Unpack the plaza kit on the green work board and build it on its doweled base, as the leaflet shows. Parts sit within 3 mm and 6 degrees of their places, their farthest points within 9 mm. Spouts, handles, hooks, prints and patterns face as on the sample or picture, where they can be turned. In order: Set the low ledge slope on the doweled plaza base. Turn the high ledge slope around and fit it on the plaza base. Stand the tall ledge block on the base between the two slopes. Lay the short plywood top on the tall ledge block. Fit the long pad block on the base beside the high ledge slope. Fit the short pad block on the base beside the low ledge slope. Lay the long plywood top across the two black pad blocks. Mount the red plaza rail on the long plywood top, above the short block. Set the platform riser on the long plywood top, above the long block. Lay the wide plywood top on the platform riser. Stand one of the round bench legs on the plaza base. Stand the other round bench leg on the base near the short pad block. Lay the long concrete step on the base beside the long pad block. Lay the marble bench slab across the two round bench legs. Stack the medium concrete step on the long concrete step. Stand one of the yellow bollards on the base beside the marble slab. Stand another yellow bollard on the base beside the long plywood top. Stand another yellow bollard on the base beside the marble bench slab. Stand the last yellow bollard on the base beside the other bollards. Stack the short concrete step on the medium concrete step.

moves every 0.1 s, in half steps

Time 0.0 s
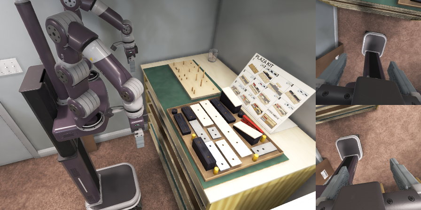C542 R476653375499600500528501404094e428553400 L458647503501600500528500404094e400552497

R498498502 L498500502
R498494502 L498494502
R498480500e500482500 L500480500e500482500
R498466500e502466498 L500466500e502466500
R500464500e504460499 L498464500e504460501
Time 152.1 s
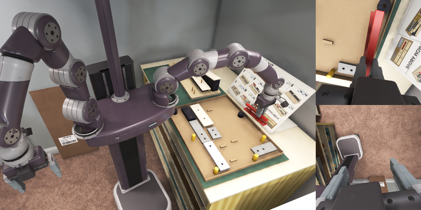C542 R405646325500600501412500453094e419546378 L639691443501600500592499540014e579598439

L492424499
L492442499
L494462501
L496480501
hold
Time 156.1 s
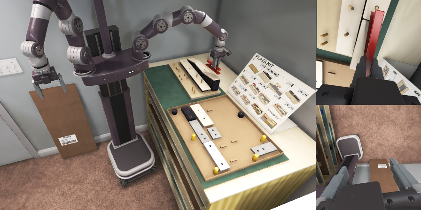C542 R369646438500600501412500453094e383546490 L601681557501600500592499539014e540590551

L458504561500504502500
L448508576500504502500
L440510587502504500500
L438510591502506500500
L438510589
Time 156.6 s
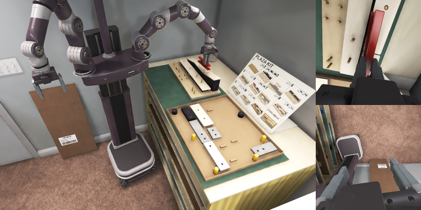C542 R368646438500600501412500453094e383546490 L586685579501600500594499535014e534585562

L438512587502504500500
L440512587502504500500
L440514589502504502500
L440516587500506502500
L440524585
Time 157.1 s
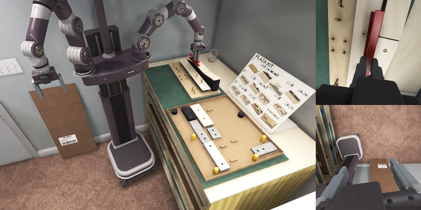C542 R368646438500600501412501453094e383546490 L571690602501600500595499531014e527584576

L443532583502504500500
L450538574502504500500
L458540559502504500500
L473534537
L486524516
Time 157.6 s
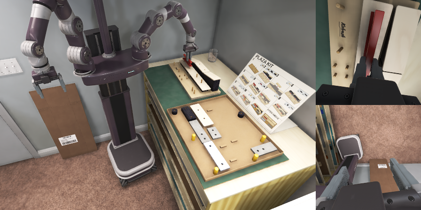C542 R368646439500600501412501453094e383546490 L561700618501600500596499528014e524591588

L496510503
hold
L500496498
hold
hold
L498500498
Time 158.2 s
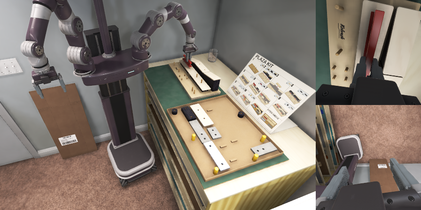C542 R368646438500600501412501453094e383546490 L561702619500600500596499528014e524593589

L501504496
L501506496
L501506496
L499508496
L498506498
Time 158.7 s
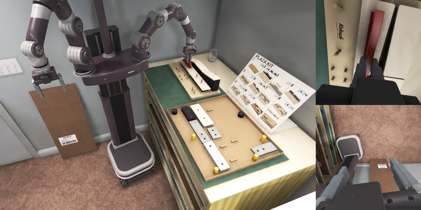C542 R368646438500600501412500453094e383546490 L561704618500600500596500528014e525595589

L498506498
L498504498500500498500
L498506498
L498508500
L500508500
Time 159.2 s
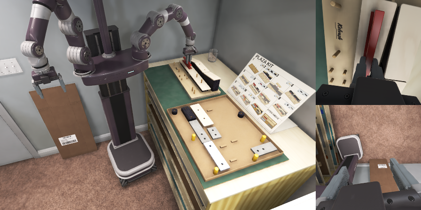C542 R368646438500600501412501453094e383546490 L561706618501600500596499528014e525596590

L500510500
L500508500
L500502500
L500498498
L498496498
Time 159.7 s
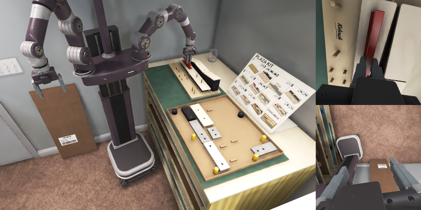C542 R368646438500600501412501453094e383546490 L561706618501600500596499528014e525596590

hold
hold
L498498500500500500510
L500498500500500500507
hold
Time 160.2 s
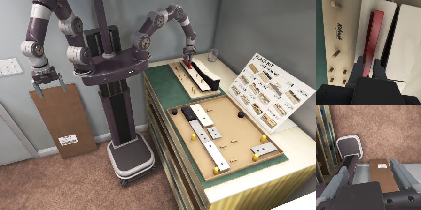C542 R368646438500600501412501453094e383546490 L561706618501600500596499528021e525596590

hold
hold
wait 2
L496486497
L497472496
L498462488
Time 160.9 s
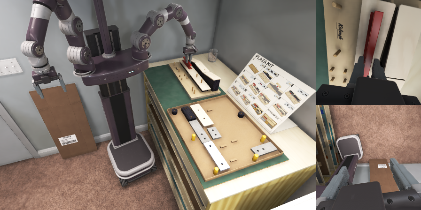C542 R368646439500600501412500453094e383546490 L561704618501600500596499528021e524594589

L498460471500500500536
L497474445
L495494419
L495506400
L494508392
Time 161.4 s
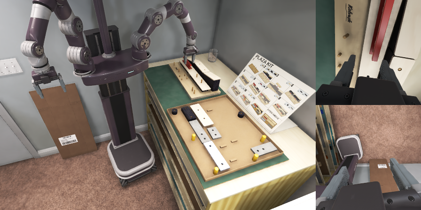C542 R368646438500600501412500453094e383546490 L560699602501600501596499528057e525586580

L492510390
L490512388
L490512388500498500500
L490512390
L490512390
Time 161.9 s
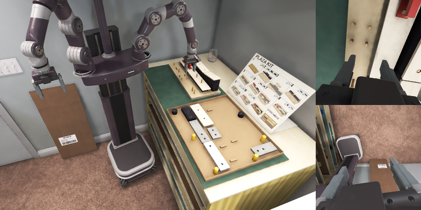C542 R368646438500600501412500453094e383546490 L558703573501600501596499529057e528583563

L490512390
L488512390
L488512390498498500500
L488512390
L486512389
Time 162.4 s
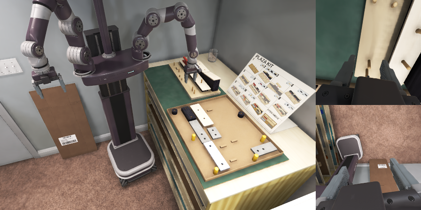C542 R368646438500600501412500453094e383546490 L556706544501600501595499530057e530584544

L486512389
L486514389
L486514391
L484514391
L482516391498498500500
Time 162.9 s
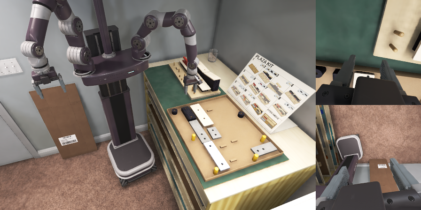C542 R368646438500600501412500453094e383546490 L552710515501600501595499530057e529587523

L482516391
L482516391
L484516393
L483514401
L485512411
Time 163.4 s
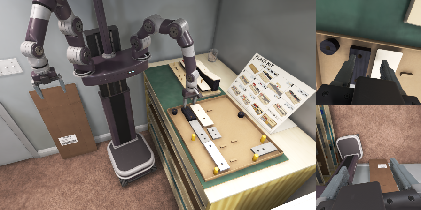C542 R368646438500600501412501453094e383546490 L548714490501600501595499531057e524594504

L490508436
L493504461
L496502481
hold
L500498502498498500500
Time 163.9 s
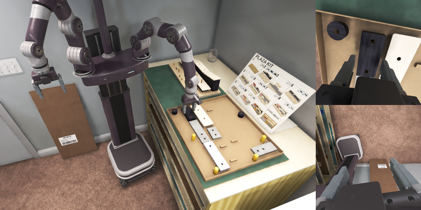C542 R368646438500600501412501453094e383546490 L546716477501600500595499531057e521597499

L500498502
L500500502
L501510504
L501518506498500502500
L501526504
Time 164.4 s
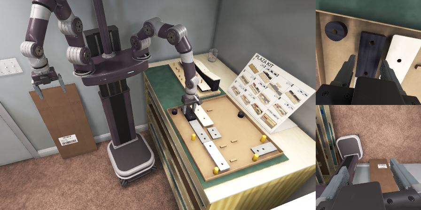C542 R368646438500600501412501453094e383546490 L546718478501600499595500531057e522598499

L502526502
L500520502
L498510502
hold
hold
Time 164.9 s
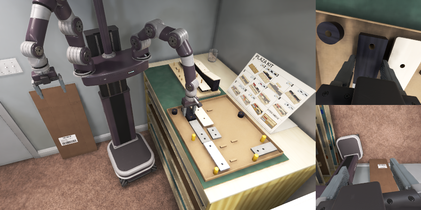C542 R368646438500600501412501453094e383546490 L546723478500600499595500532057e523602498

L500498502500498500460
L500498502500498500460
L500498502500500500460
L498498502500502500490
L498498502500500500490
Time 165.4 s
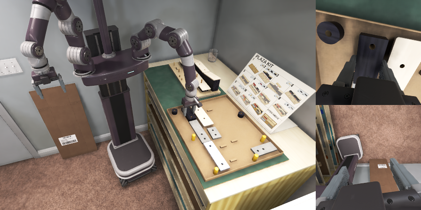C542 R368646438500600501412501453094e383546490 L546723478500600499595500532051e523602498

L498498502500500500490
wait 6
L499500504
hold
hold
hold
L500486502
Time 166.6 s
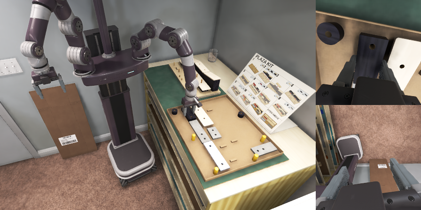C542 R368646438500600501412501453094e383546490 L546723478500600499595500532051e524602498

L499472504
L504452515
L510438532
L519442559
L527456584
